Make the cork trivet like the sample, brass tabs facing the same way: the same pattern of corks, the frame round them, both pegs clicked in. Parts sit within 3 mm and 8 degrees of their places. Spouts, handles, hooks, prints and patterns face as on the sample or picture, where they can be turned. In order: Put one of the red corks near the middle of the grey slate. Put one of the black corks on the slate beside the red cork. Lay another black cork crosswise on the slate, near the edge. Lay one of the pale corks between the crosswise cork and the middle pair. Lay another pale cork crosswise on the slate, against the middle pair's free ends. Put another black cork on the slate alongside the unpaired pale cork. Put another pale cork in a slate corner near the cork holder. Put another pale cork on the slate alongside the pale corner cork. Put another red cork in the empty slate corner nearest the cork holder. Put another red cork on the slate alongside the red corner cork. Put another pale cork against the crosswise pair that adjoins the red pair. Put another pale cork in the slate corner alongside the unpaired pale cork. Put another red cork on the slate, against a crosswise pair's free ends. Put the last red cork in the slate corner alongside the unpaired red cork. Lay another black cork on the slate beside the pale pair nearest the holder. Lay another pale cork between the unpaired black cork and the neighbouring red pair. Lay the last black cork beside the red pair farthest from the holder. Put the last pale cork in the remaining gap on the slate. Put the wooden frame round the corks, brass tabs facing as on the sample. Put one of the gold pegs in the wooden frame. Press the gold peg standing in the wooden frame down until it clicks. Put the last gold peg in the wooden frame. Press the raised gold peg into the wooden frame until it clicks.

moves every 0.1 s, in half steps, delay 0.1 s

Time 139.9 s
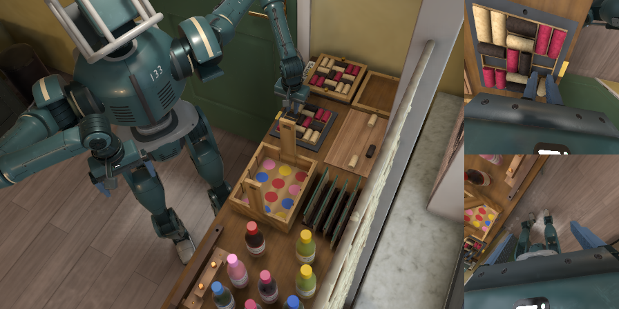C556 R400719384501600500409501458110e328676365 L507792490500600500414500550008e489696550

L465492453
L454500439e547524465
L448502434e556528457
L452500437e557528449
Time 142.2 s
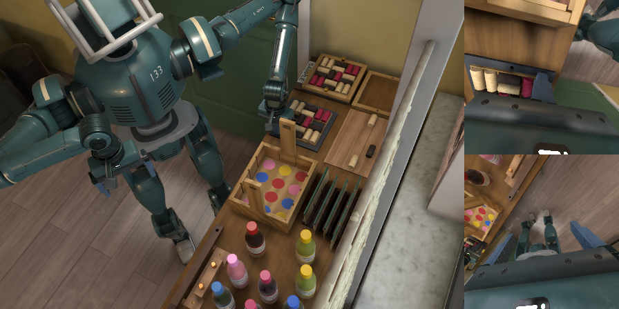C556 R401719384501600500409501458110e328676365 L493797472500600500414500551000e508702533

hold
L502500502
L502502502
hold
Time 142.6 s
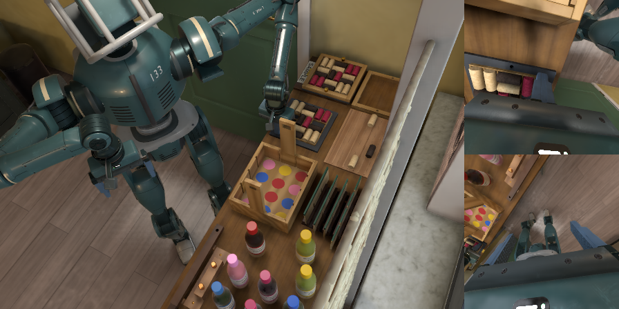C556 R400719384501600500409501458110e328676365 L493797472500600500414500551000e508702534

L500502500
L498502498
L497500495
L497498495
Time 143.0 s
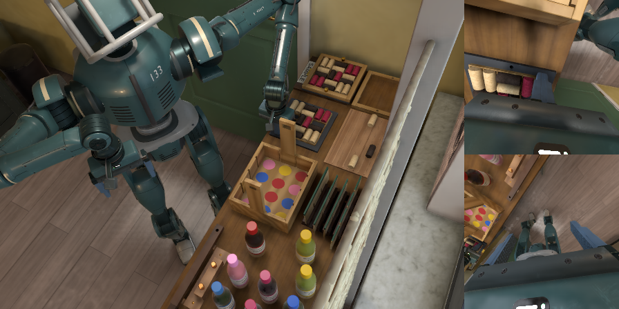C556 R401719384501600500409501458110e328676365 L493798472500600500414500551000e508702533

L499494496
L499490496
L498488498
L500486500
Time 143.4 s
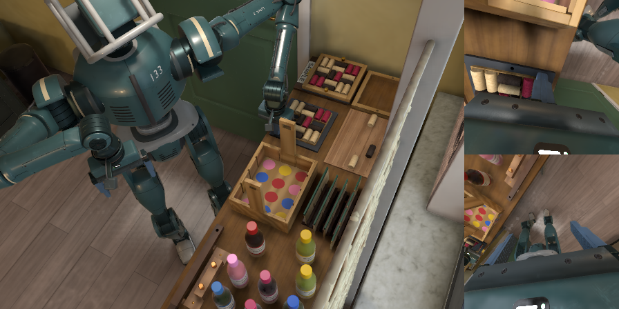C556 R401719384501600500409501458110e328676365 L493796471500600500414500551000e508702533

L502478500500498500500
L502472498500494500540
L512478492500482500540
L520488487500472500540
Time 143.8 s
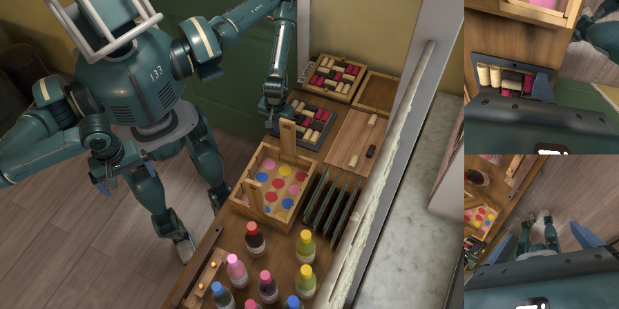C556 R401719384501600500409501458110e328676365 L493792471500600500413500549000e506701536

L534496479500466500540
L545500473500462498535
L552502470500460498500
L556500467500462498500e518512479
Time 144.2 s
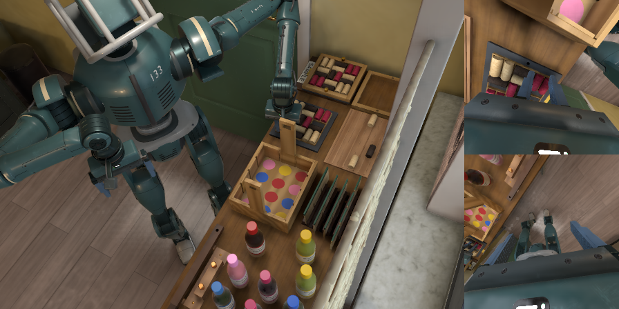C556 R401719384501600500409501458110e328676365 L502790466500600500403500522039e509703533

L561500466500462500500e516512476
L561500464500462500500e519510471
L563500464500462498500
L563502464500462498500
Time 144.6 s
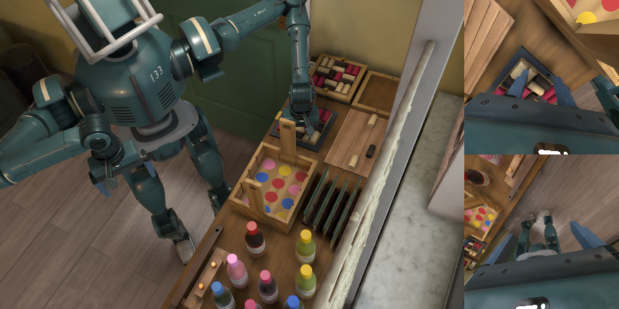C556 R401719384501600500409501458110e328676365 L515790459499600500400499493052e513705526

L563500462498462498500
L563500462498462498500
L561500464500462498500
L561500464500462498500
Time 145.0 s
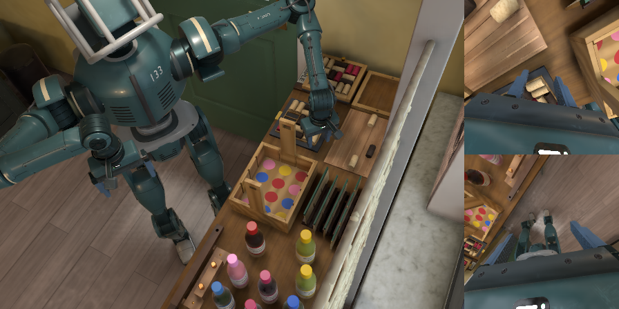C556 R401719384501600500409501458110e328676365 L530790451500600500407500464052e518705517

L559502464500462500500
L557502465500462500500
L552500466500462498500
L550500468498462498500
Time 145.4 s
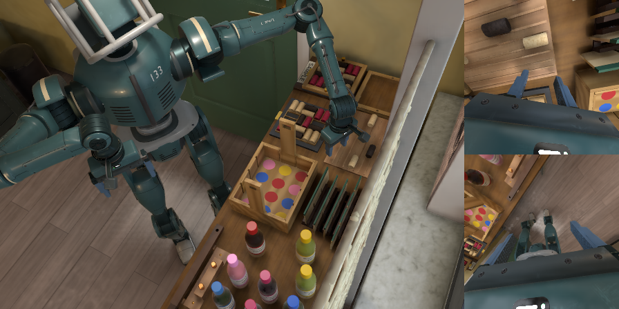C556 R401719384501600500409501458110e328676365 L543790443499600500421500438052e522706507

L546500471498462498500
L537500476500462498500
L525504484500466498500
L515508493500474498500
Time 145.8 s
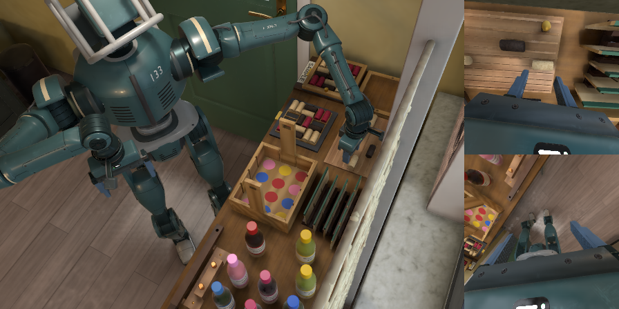C556 R401719384501600500409501458110e328676365 L551790438500600500440500420052e524707501

L507512497500486500500e504494487
L502516498e502496486
L500512498
L500508500
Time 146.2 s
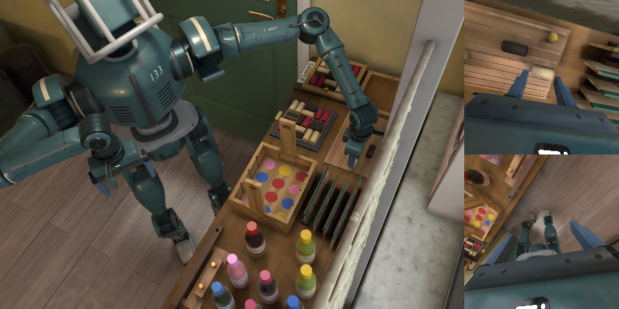C556 R401719384501600500409501458110e328676365 L553793437499600500451500413052e524706498

hold
hold
hold
L500500502
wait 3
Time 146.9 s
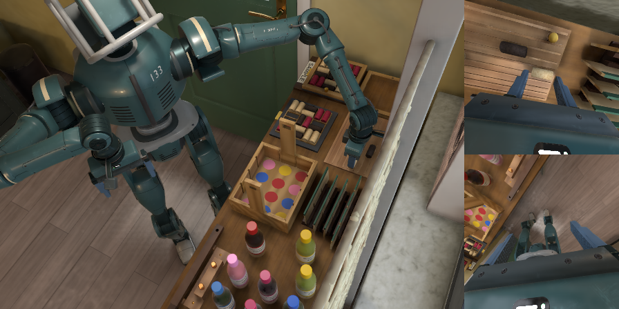C556 R401719384501600500409501458110e328676365 L553794437499600500450500413052e524707498

L500504500500498500500
L498508500
L498510500
L500512500
L500510500
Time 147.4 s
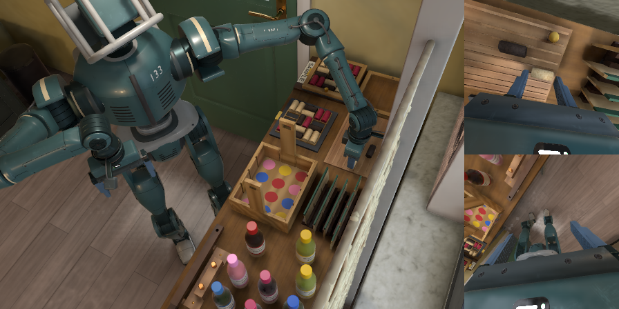C556 R401719384501600500409501458110e328676365 L553796437499600500451500413052e525707497

L500508500
hold
L500502500
L500502498500498498488
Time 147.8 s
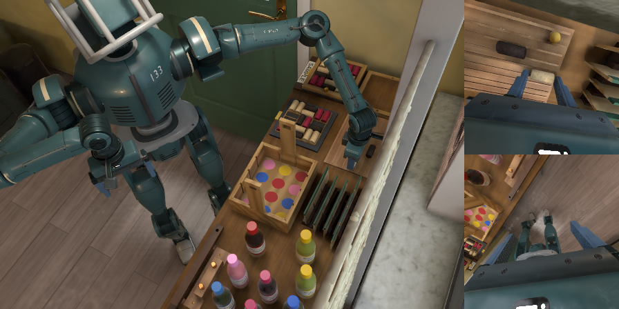C556 R401719384501600500409501458110e328676365 L553797437499600500451500413052e525707497

hold
L500500500500500500500
hold
hold
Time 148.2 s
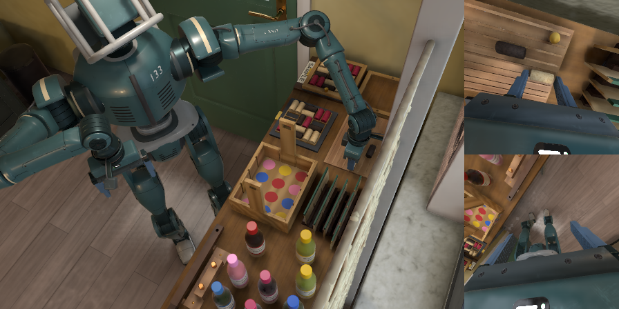C556 R401719384501600500409501458110e328676365 L553797437500600500452500412052e525707496

hold
hold
hold
L500498500500500500493
L500494500500500500504
